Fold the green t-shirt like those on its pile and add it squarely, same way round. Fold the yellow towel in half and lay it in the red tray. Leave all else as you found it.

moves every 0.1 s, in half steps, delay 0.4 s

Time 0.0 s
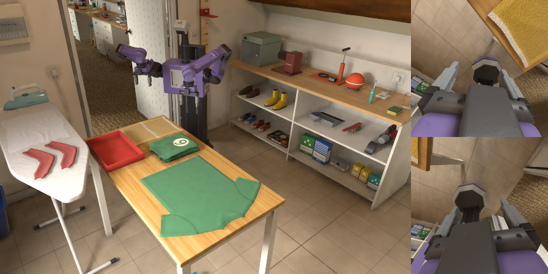C530 R389701777500600500405500530094e340658845 L474709710500600500405500530094e530641771

hold
R500496500 L500496500
R500486500e500486500 L500486500e500486500
R500470500e500470500 L500470500e500470500
R500454500e500454500 L500454500e500454500
R500442500e502446500 L500442500e500446502
R500436500e502442500 L500436500e500444502
R500436500e502442500 L500436500e500444502
R502442500e502444500 L500442502e500444502
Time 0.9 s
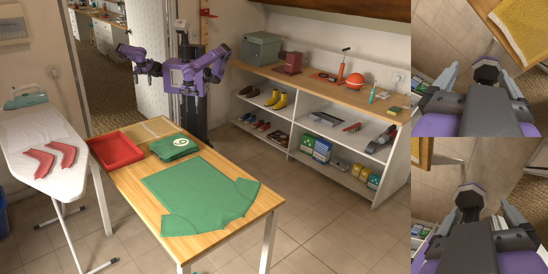C530 R388699777500600500405500530094e340656845 L474707710500600500405500530094e530639772

R502446500e500446500 L500446500e500446500
R500448500e500446500 L500448500e500446500
R500446500e500446502 L500446500e500446500
R500448500e500446502 L500448500e500446500
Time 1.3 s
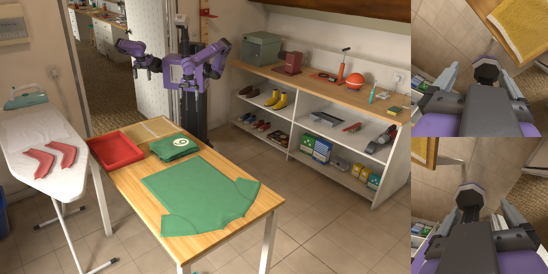C530 R388689777500600500405500530094e341646845 L474697710500600500405500530094e530630772

R500446502e500446500 L500446500e500446500
R500446502e500446500 L500446500e500446500
R500446500e500448500 L500448500e500446500
R500454500e498450500 L500454500e502448498
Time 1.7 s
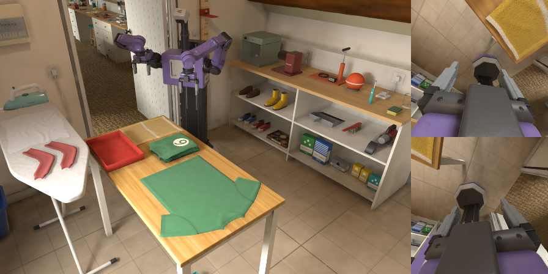C530 R388680777500600500405500530094e341637845 L474688710500600500405500530094e530620772

R500466500e497460497 L500466500e503456497
hold
R500494500
hold
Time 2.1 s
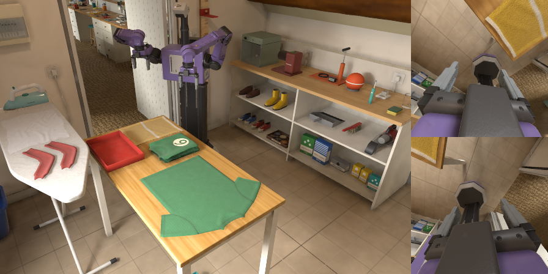C530 R388670777500600500405500530094e341628845 L474679710500600500405500530094e530611772

hold
hold
hold
B500500503
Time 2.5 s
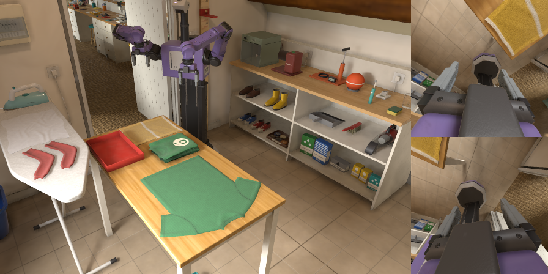C530 R389666777500600500405500530094e340623844 L474675710500600500405500530094e530606771

B500500510
B500500520
L504500501 B500500531
B500500541
R504498499 B500500550
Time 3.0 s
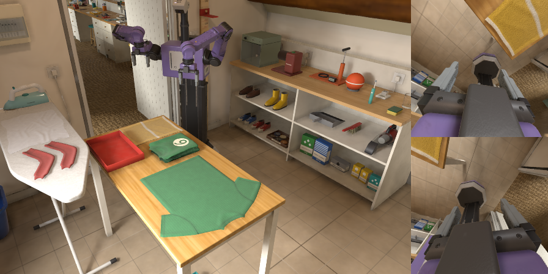C530 R389666777500600500404500529094e340623844 L475674710500600500404500529094e530606771

B500500557
L502500500 B500500564
B500500570
R502500500 B500500575
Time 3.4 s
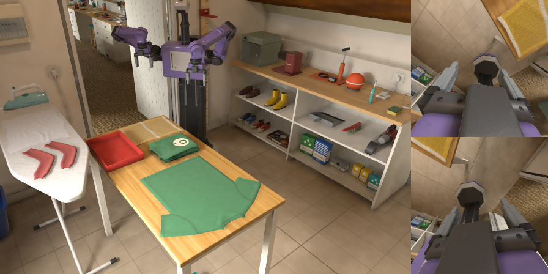C530 R396666769500600500402500520094e341623834 L489675712500600500402500520094e537606777

B500500579
L502498502 B500500581
L502498502 B500500582
R500500500 B500500582
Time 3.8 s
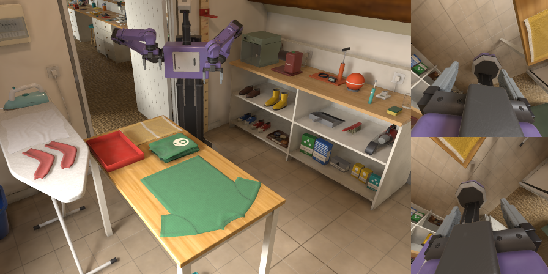C530 R414666758500600500400500500094e346623811 L515675719500600500400500500094e549606792

B500500581
B500500577
L500500500 B500500573
B500500567
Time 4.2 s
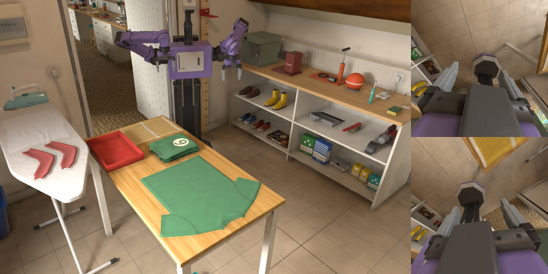C530 R438666748500600500403500476094e359623784 L546674735500600500403500476094e561606814

B500500561
B500500553
B500500545
L498500498 B500500536
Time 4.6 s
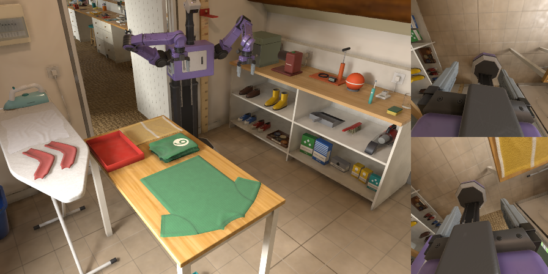C530 R462666745500600500411500455094e377623762 L570675757500600500411500455094e567606837

R496500499 B500500526
L497498497 B500500516
L497498497
B503500501
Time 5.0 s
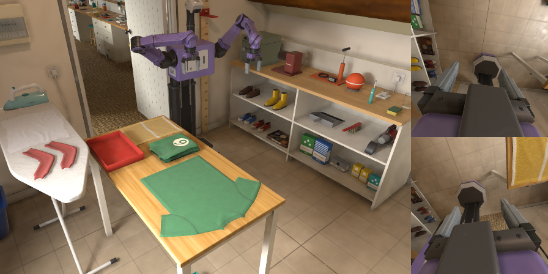C530 R478666745500600500418500442094e393623749 L583675774500600500418500442094e568606854

R498498500 B508500499
B514500499
B519500499
R503502497 B524500500
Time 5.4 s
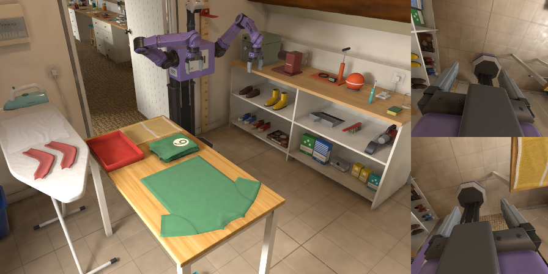C530 R482666746500600500421500439094e398623745 L585674778500600500421500439094e567606859

B529500500
B534500500
B539500500
B543500500
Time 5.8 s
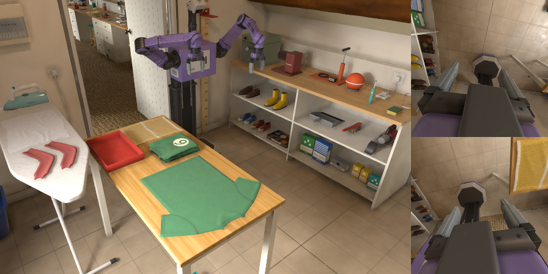C530 R485666741500600500421500439094e401623741 L589674773500600500421500439094e570606854

B548500500
B552500500
B556500500
B559500499
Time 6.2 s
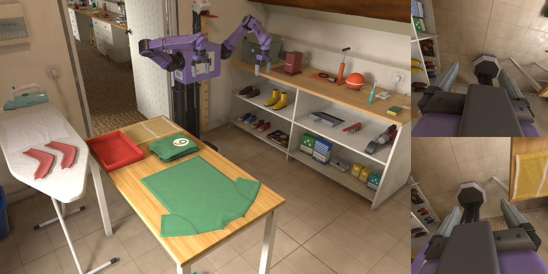C530 R494666729500600500421500439094e410623730 L598674761500600500421500439094e579606843

B563500499
B566500500
B568500500
B570500500
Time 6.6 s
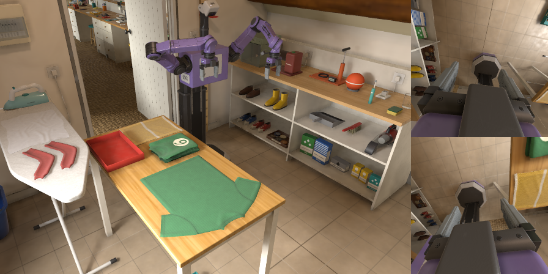C530 R508666711500600500421500439094e423623713 L612674743500600500421500439094e592606826

B572500500
B574500500
B575500499
B576500499
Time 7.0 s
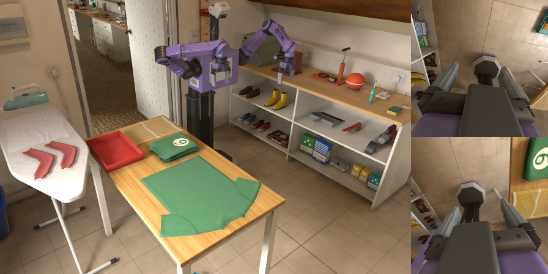C530 R525666688500600500421500439094e440623691 L629674720500600500421500439094e609606804

B576500500
B576500500
B575500500
B574500500
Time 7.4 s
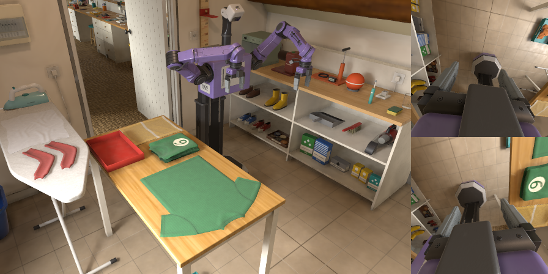C530 R544666663500600500421500439094e459623666 L648674695500600500421500439094e628606779

B573500500
B572500500
B570500499
B568500499
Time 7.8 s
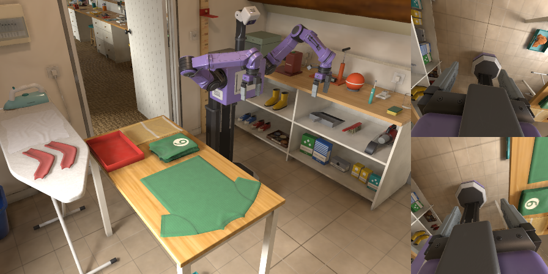C530 R564666637500600500421500439094e478623640 L668674669500600500421500439094e648606753

B565500500
B562500500
B559500500
B555500500
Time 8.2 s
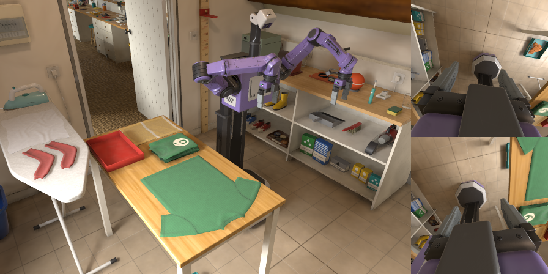C530 R583666613500600500421500439094e497623615 L687675644500600500421500439094e666606728

B551500500
B547500500
B543500500
B538500500
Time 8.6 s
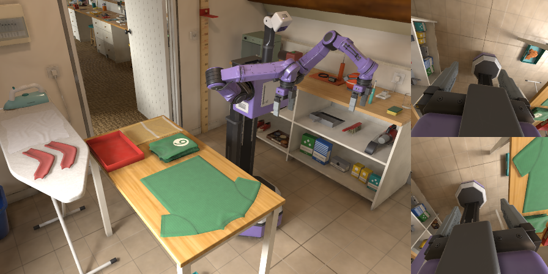C530 R598666592500600500421500439094e513623594 L703674623500600500421500439094e683606707

B533500500
B528500500
B524500500
B518500499
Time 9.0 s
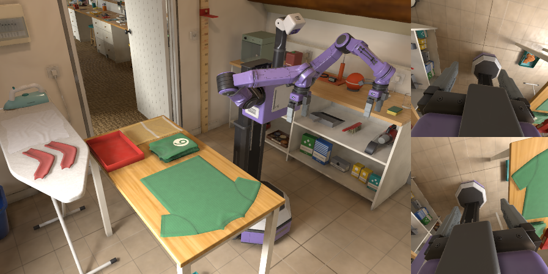C530 R610666576500600500421500439094e526623578 L714675608500600500421500439094e695606691

B513500500
B507500500
hold
hold
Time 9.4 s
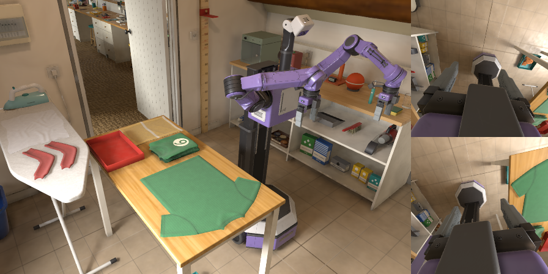C530 R617666567500600500420500439094e533623568 L721675599500600500421500439094e703606681

hold
B501500497
B502500492
B503500485
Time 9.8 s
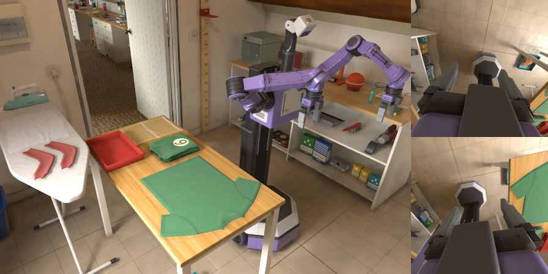C530 R619666565500600500420500439094e536623565 L723675597500600500420500439094e705606678

B504500477
B505500470
R498500500 L498500498 B507500463
L498500498 B508500457
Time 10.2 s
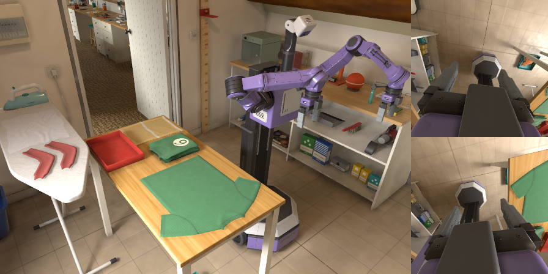C530 R618666565500600500420500441094e535623565 L722674595500600500420500441094e705606676

R498500498 B509500451
L498500498 B510500446
B511499440
B512499435
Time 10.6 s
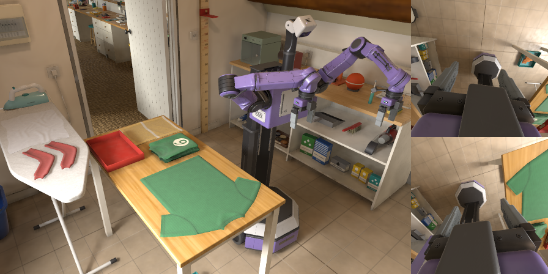C530 R609666562500600500414500448094e528623570 L716674582500600500414500448094e707606666

B513499431
L498500500 B513499428
B514499424
R498500502 B515499421
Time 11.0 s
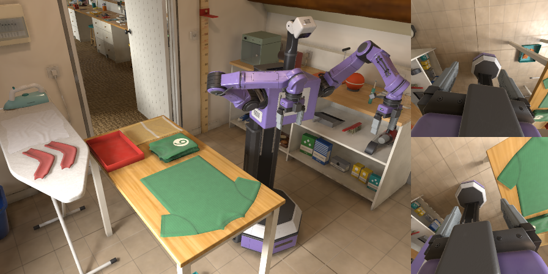C530 R593666559500600500407500463094e515623579 L702674560500600500407500463094e707606646

B515499418
B515499415
B516499414
B516499414
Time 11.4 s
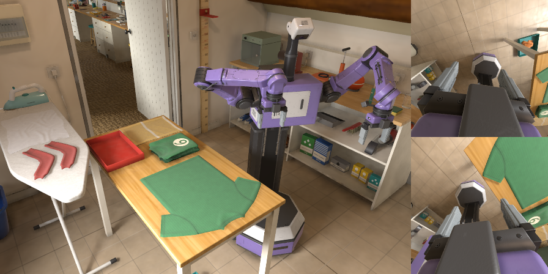C530 R572666558500600500401500484094e500623595 L678674536500600500401500484094e702606619

B516498414
B516498414
B516498415
B515498418
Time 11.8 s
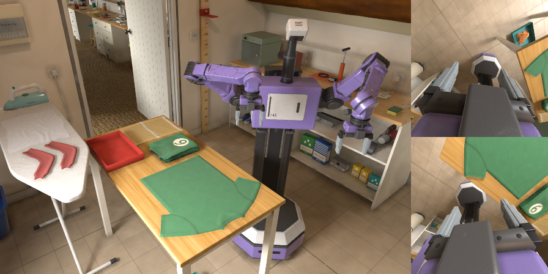C530 R548666564500600500400500509094e488623617 L646674516500600500400500509094e690606591

B514498420
B514499423
B514499426
B513499430
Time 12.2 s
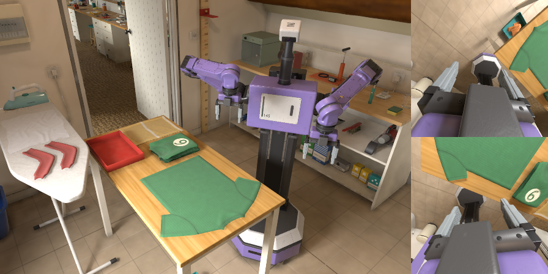C530 R526666575500600500406500535094e482623642 L609675504500600500406500534094e670606565

B512499433
R502500500 B511499438
B510499443
B509499450
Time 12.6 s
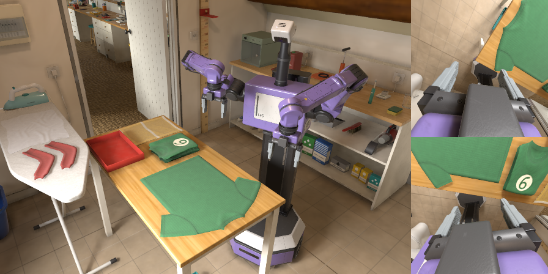C530 R510666590500600500416500555094e482623666 L574674502500600500416500555094e648606547

B509499456
L502500498 B507499462
B506499468
B504499474
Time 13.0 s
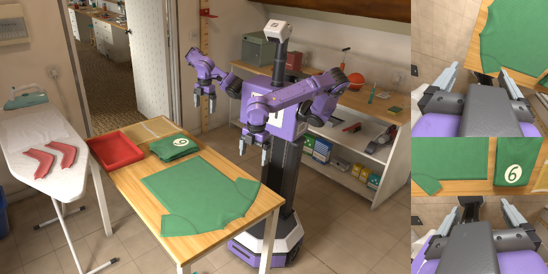C530 R500666604500600500428500569094e486623684 L547674506500600500428500569094e626606537

R502498500 B503499481
B502499488
R503498497 L504500499
R501500496
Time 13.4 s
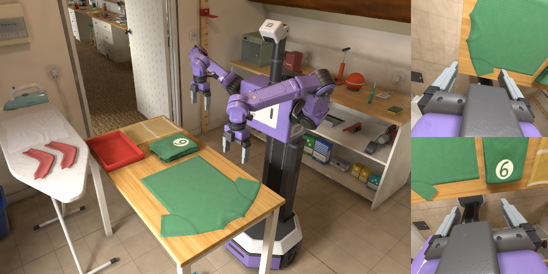C530 R495666613500600500435500576094e490623695 L531675510500600500435500576094e612606532

L502500498
hold
hold
hold
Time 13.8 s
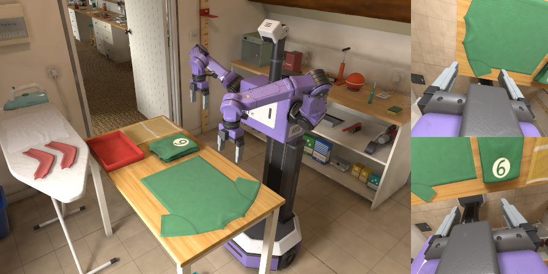C530 R494666615500600500438500578094e492623698 L527675512500600500438500578094e608606531

hold
hold
R503510497500494500500 L507506506500508500500 B500500500
R504522491500486500495 L512512511500514500495
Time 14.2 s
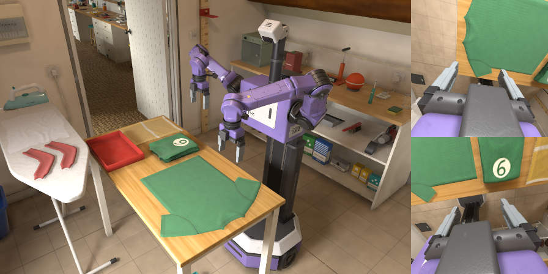C530 R494666615500600500438500578094e492623698 L527674512500600500438500578094e608606531

R505534487500478500500 L517520518500522500500
R506538483500474500497 L518524520500524500497
R508544483500472500500 L522528521500528500500
R508548483500470500497 L524532523500530500496
R506552483500468500500 L525534526500534500500
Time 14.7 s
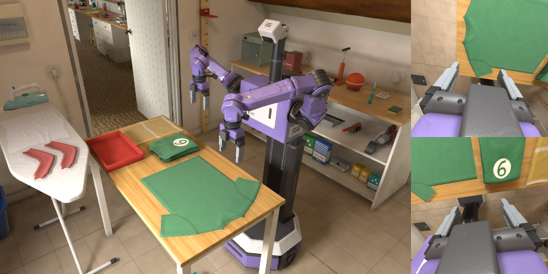C530 R494668614500600500435500576089e491623698 L528675512500600500440500580089e609606531

R506554481500466500496e477524481 L527538526500536500497
R506556481500464500500e476528479 L529540529500538500500
R506560481500462500496 L530544531500540500495
R504562480498460500500 L530546531500540500500
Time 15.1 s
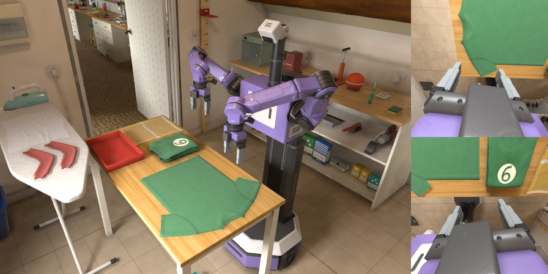C530 R495675612500600500424500565083e489625695 L532680516500600500454500589082e613606529

R504564482498458500495 L532550531500542500496e524524474
R503566484498458500500 L532552531500542500500e522526472
R501566484500456500496 L534556534500544500496
R501568484500456500500 L534556534500544500500
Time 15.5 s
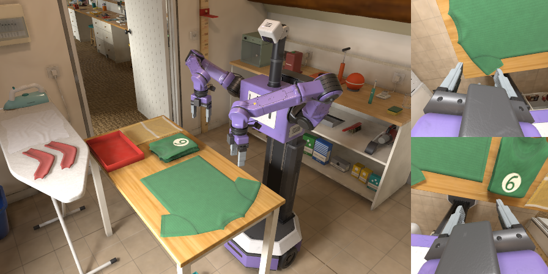C530 R496684608500600501412500548075e485629691 L536687520500600500474500597074e617608526

R501568486500456500496 L533560536502544498496
R501568488500458500500e481540482 L534560534502544498500
R498568489500458500496 L534562534500544500495
R496566491500458500500 L534562534500544500500
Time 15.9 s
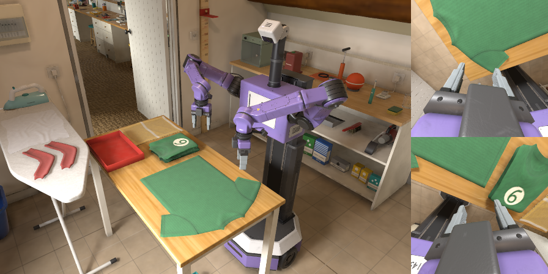C530 R496696605500600500403500525066e481635688 L542695526500600499499501600066e621612522

R496564491498458502496 L534564534500544500496e503530476
R495564493498458502500 L532562533500542500500e501532476
R495562495498460500496 L532562531500540500497
R495560497500462500500 L530562531500538500500
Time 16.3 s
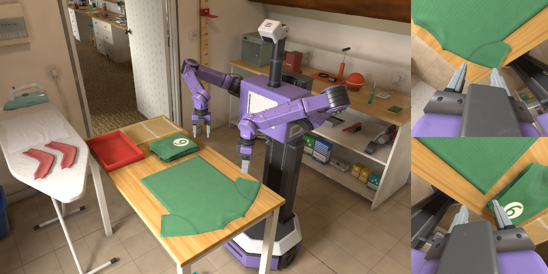C530 R496707603500600501400500499058e478641684 L548706531500600500525500597057e623616518

R493558496500464500497 L529560529500538500497
R495556497500464500500e493534494 L527558528500536500500
R494552499500466500497e493538494 L525556526500534500497
R494548499500470500500e495532495 L523554525500532500500e485526485
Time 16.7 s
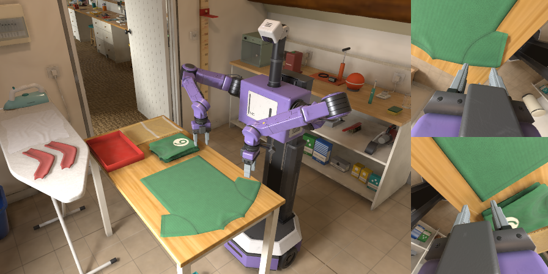C530 R496718602500600500403500475050e476647682 L553717537500600500548500588050e623621514

R492544500500472500500e496526499 L522550523500530500500
R494540501500474500500 L520546521500526500500
R494532501500478502500 L519538516500522500500
R498522502500486502500 L514524511500514500500
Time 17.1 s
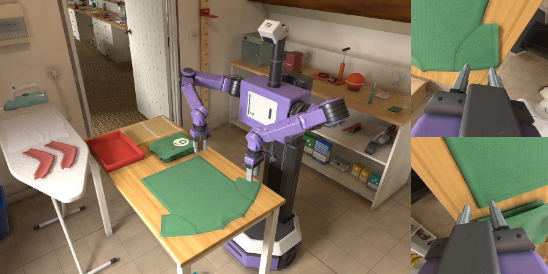C530 R495728601500600500411500455044e475653680 L558727542500600500566500575044e621625512

L507512506500508500497
R500504500 L502504502500502500497
hold
hold
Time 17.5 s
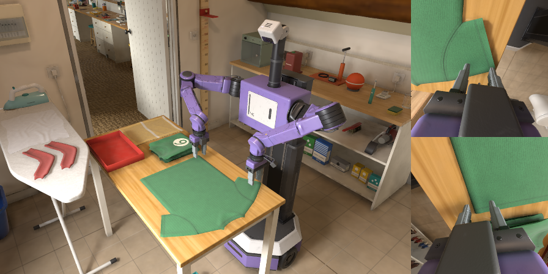C530 R493735601500600501419500441044e474657679 L561735545500600500577500564044e618629510

hold
hold
hold
R498502500 L500502500
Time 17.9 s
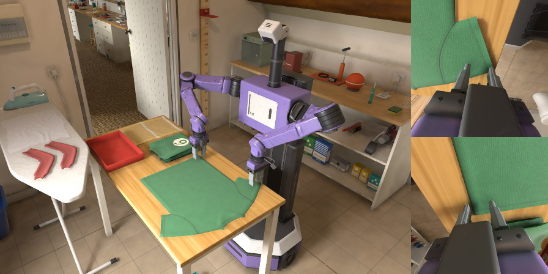C530 R493737601499600500421500439044e474657679 L562736546500600500579500561041e617630509

R498508500 L500508502
R496516501500500498500 L500514502
R494520501 L498518502
R494522501 L498520500
R494520499498500500500 L498520500502500500500
R496518499 L498516500
R498512500 L500512500
